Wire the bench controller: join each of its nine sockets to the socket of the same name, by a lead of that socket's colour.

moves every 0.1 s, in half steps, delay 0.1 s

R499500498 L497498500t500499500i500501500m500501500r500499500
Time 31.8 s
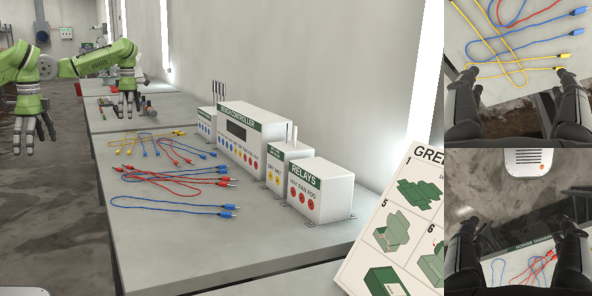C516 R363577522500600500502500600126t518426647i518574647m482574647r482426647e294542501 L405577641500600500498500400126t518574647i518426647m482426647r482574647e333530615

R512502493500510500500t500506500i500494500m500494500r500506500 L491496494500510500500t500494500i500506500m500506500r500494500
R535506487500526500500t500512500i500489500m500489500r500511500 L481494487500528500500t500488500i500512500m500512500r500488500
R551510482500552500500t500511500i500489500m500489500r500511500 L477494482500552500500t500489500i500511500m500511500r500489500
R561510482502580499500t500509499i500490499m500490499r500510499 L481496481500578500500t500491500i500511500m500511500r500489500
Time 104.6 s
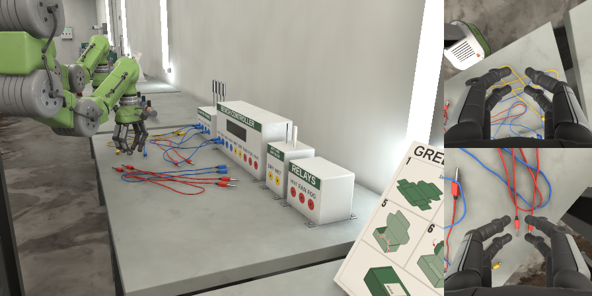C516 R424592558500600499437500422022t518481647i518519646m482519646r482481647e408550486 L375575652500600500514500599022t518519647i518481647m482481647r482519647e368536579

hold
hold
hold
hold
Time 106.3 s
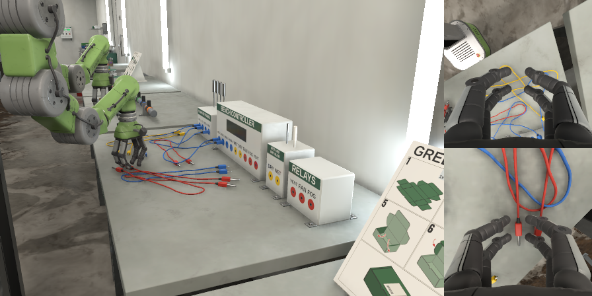C516 R422607561500600499438500422024t518480647i518520646m482520646r482480647e407555487 L375575652500600500514500599022t518519647i518481647m482481647r482519647e368536578

R535504470
hold
R504500495i500500501
R494500502
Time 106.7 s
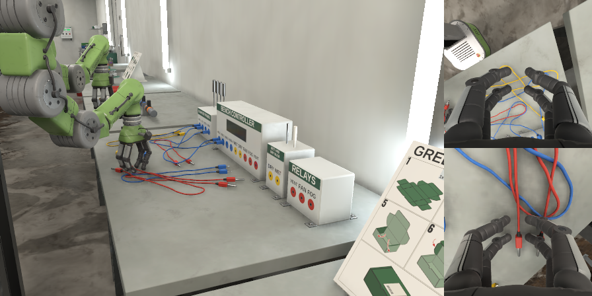C516 R426608558500600500437500422023t518480647i518520646m482520646r482480647e408556484 L375575652500600500514500599022t518519647i518481647m482481647r482519647e368536578

hold
R496500501
hold
hold
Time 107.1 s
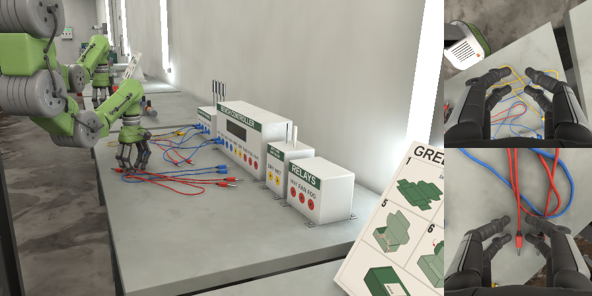C516 R426608558500600500437500422023t518480647i518520647m482520646r482480646e408556484 L375575652500600500514500599022t518519647i518481647m482481647r482519647e368536578

Ri500501500
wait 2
R498498497t500505500i500495500m500496500r500505500 L502498496t500495500i500505500m500505500r500495500
R496498498 L505498494
Rt500505500i500495500m500496500 L510500493t500495500i500505500m500506500r500495500e503496498
Rt500505500i500495500m500496500r500505500e500498503 L510500493t500495500i500505500m500506500r500495500e504492495
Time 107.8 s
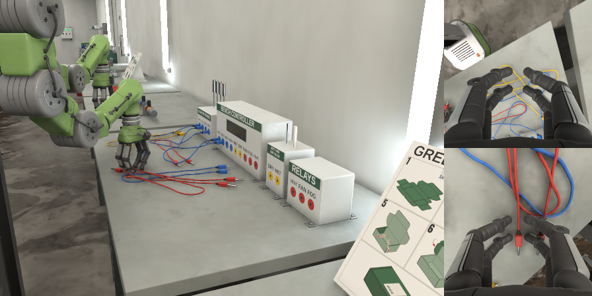C516 R425608558500600500437500422017t518484647i518517647m482518646r482483646e408556484 L376575651500600500514500599015t518515647i518484647m482484647r482516647e369536578

Rt500505500i500495500m500496500r500505500 L508500494500498500500t500495500i500505500m500506500r500495500e503496498
Rt500505500i500495500m500495500r500505500 L508500494t500495500i500505500m500506500r500495500e504500499
Rt500505500i500495500m500498500r500502500 L508500494t500495500i500505500m500506500r500494500e504500499
Rt500505500i500495500m500501500r500500499 L508500494t500495500i500505500m500505500r500494500e503500498
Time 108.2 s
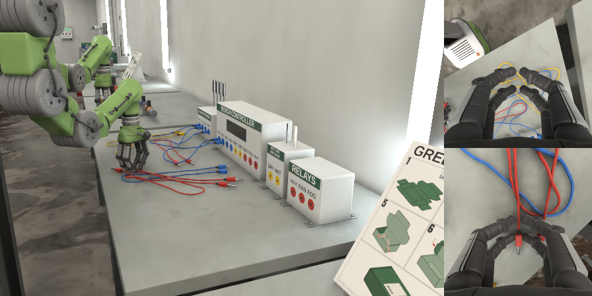C516 R425608558500600500437500422005t518490647i518511647m482514647r482487647e408556484 L378576651500600500513500599003t518509647i518490647m482491647r482511647e369535577

Rt500505500i500494500 L507500492t500499499i500502499m500503499r500498499e503502498
Rt500506500i500493500 L507500492t500493497i500510496m500511495r500490496e503502498
Rt500507499i500492499 L508500494t500486493i500520490m500521489r500480490e503500498
Rt500508496i500490495m500491497r500507498 L508500494500498500500t500485493i500521489m500521488r500479489
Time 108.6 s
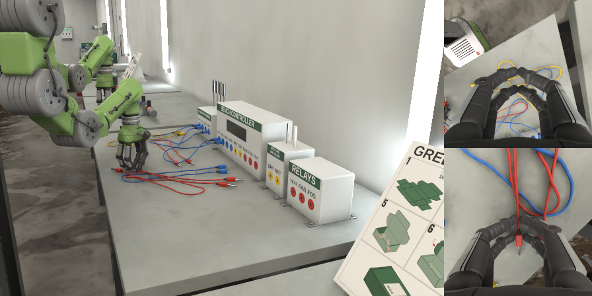C516 R425608558500600500437500422001t518492648i518509648m482515647r482487646e408556484 L380576650500600500513500599000t518506646i518493646m482495647r482507647e370535576

R499500496t500516491i500478488m500479491r500518492 L508500494t500493497i500511495m500511495r500489495
R499492496t500523486i500468480m500471485r500528486 L508500494t500498499i500504498m500504498r500496498
R506466491501502502500t500524486i500466479m500470484r500529485 L510498493t500498499r500496498
R515438484501506502500r500528485 L517500490502498499500r500496498
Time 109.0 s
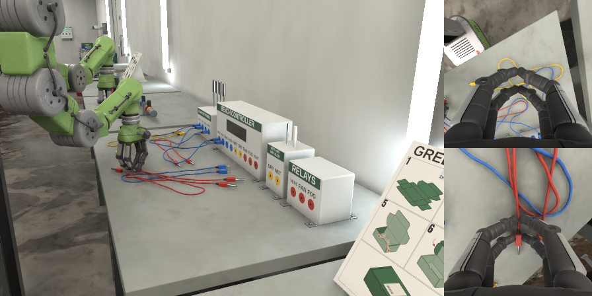C516 R425607558500600499437500422000t519493648i518509648m482512646r482489646e408556484 L382577649499600500512501599000t518505646i518493646m482495647r482507647e370535576

R536422461500520500500 L557508473502492499500t500498498i500504498
R560424439499536498500i500467480 L602516453500486500500m500504498
R578446421500546500500 L624516439500484500500
R591470411500550500500 L627514433500482500500r500496498
